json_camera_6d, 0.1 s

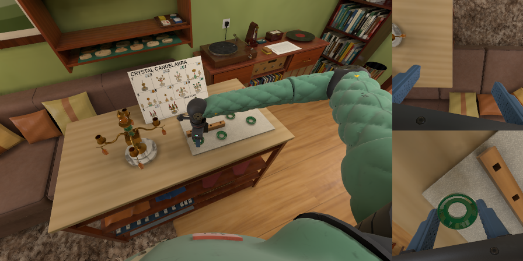R 13 45 793, 3 63 78, 10 -78 62, 57. L -715 -114 318, 3 63 77, -99 15 -8, 110. Base. Head -9 50. Camera 706, -4 -63 -78
{"right": {"position": [0.013, 0.045, 0.793], "rotation": [-0.995, -0.054, 0.086, 0.096, -0.776, 0.623], "gripper": 0.057}, "left": {"position": [-0.715, -0.114, 0.318], "rotation": [0.164, 0.760, -0.629, -0.986, 0.149, -0.078], "gripper": 0.110}, "base": [0.000, 0.000, 0.000], "head": [-0.163, 0.875]}

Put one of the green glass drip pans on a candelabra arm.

{"right": {"position": [-0.021, 0.037, 0.754], "rotation": [-0.994, -0.056, 0.096, 0.104, -0.776, 0.622], "gripper": 0.047}, "left": {"position": [-0.718, -0.113, 0.317], "rotation": [0.167, 0.760, -0.628, -0.985, 0.152, -0.079], "gripper": 0.110}, "base": [0.000, 0.000, 0.000], "head": [-0.163, 0.875]}
